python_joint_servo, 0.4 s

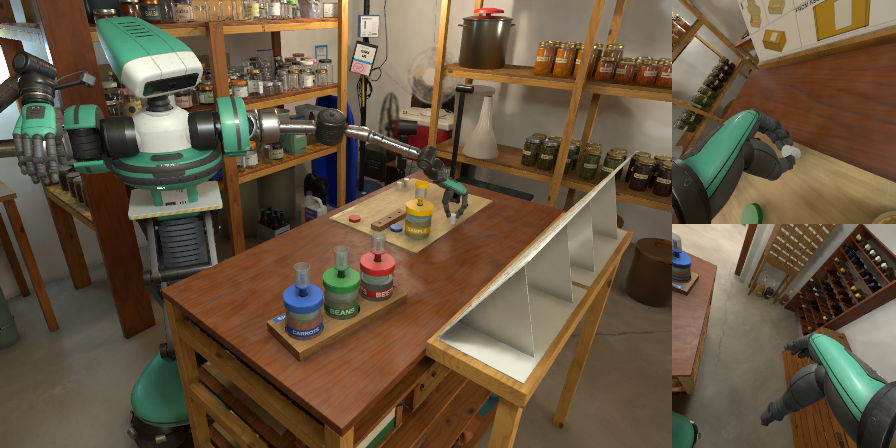R joints 98 64 -47 128 -94 108 -122, 376 -211 357, 0 0 -100, 100 0 0, 96, tips 15 -12 123, 21 106 124, 4 106 125, -13 107 122, -28 104 102. L joints 30 90 -48 41 83 -44 41, 276 879 44, 0 0 -100, -19 -98 0, 13, tips 15 -32 124, 24 -60 125, 6 -61 126, -10 -40 61, -21 -40 55. Torso joints 286. Base. Camera 1440 76 686, -85 28 -45, 31 95 0
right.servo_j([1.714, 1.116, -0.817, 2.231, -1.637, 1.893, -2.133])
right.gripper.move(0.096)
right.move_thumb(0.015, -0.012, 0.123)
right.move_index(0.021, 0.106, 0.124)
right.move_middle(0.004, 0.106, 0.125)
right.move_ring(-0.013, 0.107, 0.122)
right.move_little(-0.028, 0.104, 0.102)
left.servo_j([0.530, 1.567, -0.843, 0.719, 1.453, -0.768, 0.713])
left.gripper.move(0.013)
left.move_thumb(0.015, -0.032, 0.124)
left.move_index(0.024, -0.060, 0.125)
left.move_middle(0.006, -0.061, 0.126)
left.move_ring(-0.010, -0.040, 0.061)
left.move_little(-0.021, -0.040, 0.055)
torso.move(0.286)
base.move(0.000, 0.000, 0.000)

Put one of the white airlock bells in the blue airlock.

right.servo_j([1.713, 1.118, -0.816, 2.232, -1.636, 1.891, -2.134])
left.servo_j([0.527, 1.630, -0.843, 0.812, 1.447, -0.797, 0.762])
left.gripper.move(0.000)
left.move_thumb(0.016, -0.043, 0.121)
left.move_index(0.023, -0.054, 0.124)
left.move_middle(0.006, -0.055, 0.123)
left.move_ring(-0.010, -0.041, 0.057)
left.move_little(-0.021, -0.041, 0.052)
